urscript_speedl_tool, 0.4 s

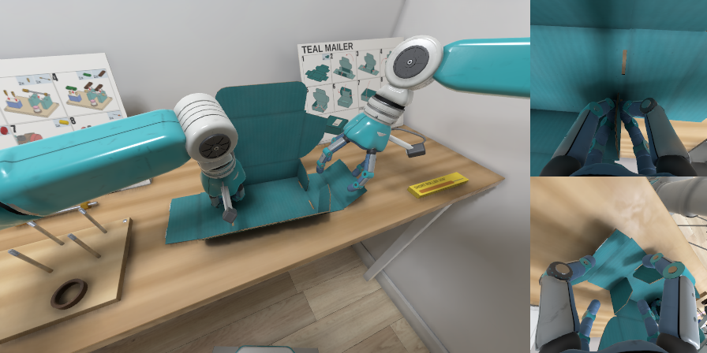R 165 278 316, -31 95 -7, -92 -32 -22, 85, tips 0 -49 123, 50 0 123, 0 50 123, -49 0 123. L -83 331 291, -1 96 29, -48 25 -84, 0, tips 0 7 119, 6 0 122, 0 -6 122, -9 0 123. Base. Head 1 43. Camera 1170, 0 68 73, 100 0 0

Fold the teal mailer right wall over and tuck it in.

speedl(in_tool([0.001, 0.068, -0.014, 0.00, 0.00, 0.00]), a=5) # right
rq_move(122) # right
set_thumb([0.000, -0.007, 0.003]) # right
set_index([0.000, 0.000, 0.000]) # right
set_middle([0.000, 0.000, 0.000]) # right
set_ring([0.000, 0.000, 0.000]) # right
speedl(in_tool([0.000, 0.000, 0.000, 0.00, 0.00, 0.00]), a=5) # left
rq_move(255) # left
set_thumb([0.000, 0.000, 0.000]) # left
set_index([0.000, 0.000, 0.000]) # left
set_middle([0.000, 0.000, 0.000]) # left
set_ring([0.000, 0.000, 0.000]) # left
set_base([0.000, 0.000, 0.000])
set_head([0.00, 0.00])
